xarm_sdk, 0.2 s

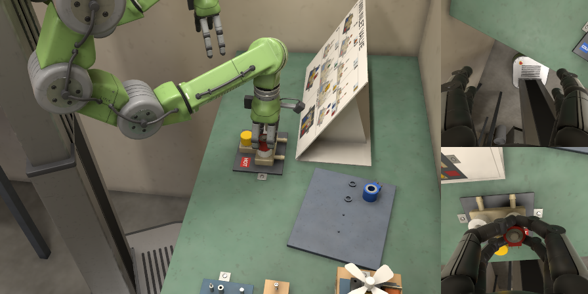R 397 -138 75, -4 1 -100, -47 -88 2, 0, tips 19 -3 141, 18 7 142, -18 16 145, -18 -15 144. L 345 206 191, 0 0 -100, 0 -100 0, 126, tips 18 74 147, 18 -74 147, -18 -74 147, -18 74 147. Base. Camera 136 -987 908, 12 72 -69, 97 -25 -9
right.set_servo_cartesian([396.5, -138.2, 75.5, 179.1, 2.3, -28.3])
right.set_gripper_position(0)
right.move_thumb(19.4, -3.4, 140.6)
right.move_index(18.4, 7.4, 142.2)
right.move_middle(-18.4, 15.6, 144.8)
right.move_ring(-18.4, -15.3, 144.1)
left.set_servo_cartesian([344.8, 206.1, 190.9, -180.0, -0.1, 0.0])
left.set_gripper_position(850)
left.move_thumb(18.4, 74.0, 146.6)
left.move_index(18.4, -74.1, 146.5)
left.move_middle(-18.4, -74.1, 146.5)
left.move_ring(-18.4, 74.1, 146.5)
base.move(0.0, 0.0, 0.0)

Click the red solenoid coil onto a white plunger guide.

right.set_servo_cartesian([393.9, -139.4, 60.6, 178.6, 2.6, -28.3])
right.set_gripper_position(3)
right.move_thumb(18.4, 11.4, 131.6)
right.move_index(18.4, -23.7, 122.1)
right.move_middle(-18.4, -24.5, 120.8)
right.move_ring(-18.4, 23.6, 121.2)
left.set_servo_cartesian([346.8, 206.0, 190.7, -180.0, 0.0, 0.0])
base.move(0.1, 0.1, 0.0)
